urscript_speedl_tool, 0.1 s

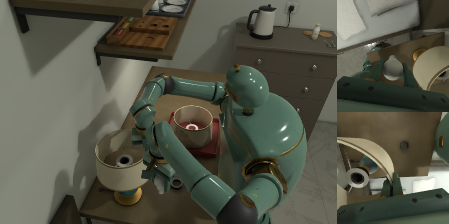R -58 810 767, 10 99 1, 99 -10 4, 3. L -13 758 584, 0 100 0, -76 0 65, 43. Base. Camera 1083, 1 62 78, 100 -1 0

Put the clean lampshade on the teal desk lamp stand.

speedl(in_tool([-0.005, -0.002, 0.056, 0.00, 0.00, 0.00]), a=5) # right
rq_move(255) # right
speedl(in_tool([0.000, 0.000, 0.000, 0.00, 0.00, 0.00]), a=5) # left
rq_move(172) # left
set_base([0.000, 0.000, 0.00])
